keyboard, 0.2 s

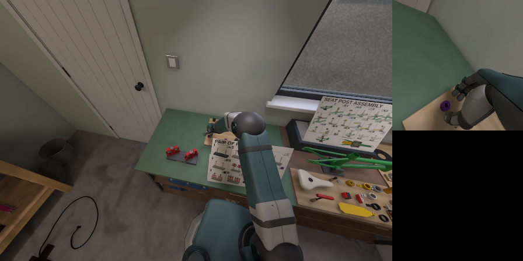R 107 811 599, 0 100 -2, -13 2 99, 34, tips 15 22 124, 24 71 125, 6 71 125. Base. Head 25 52. Camera 858, 0 79 62, 100 0 0

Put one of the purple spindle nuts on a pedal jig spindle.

> a4 f11
